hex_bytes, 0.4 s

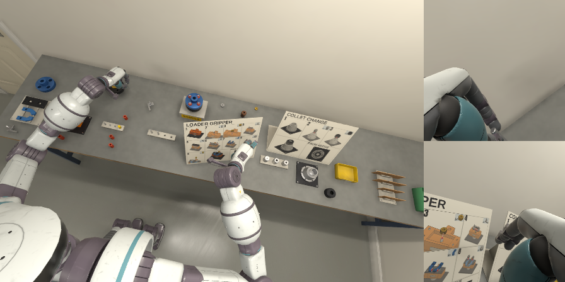R 253 923 291, 23 94 26, 63 -35 69, 119, tips 21 -14 152, 30 130 154, 6 130 155. L -383 986 706, 9 95 29, -30 30 -91, 0, tips 21 -43 153, 25 -69 155, 9 -56 78. Base. Camera 1169, 10 93 35, 99 -11 0

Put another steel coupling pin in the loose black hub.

80080080080080080000080080080080080080080080080045361D9666E8764666FFF800800800800800800800800800800800800
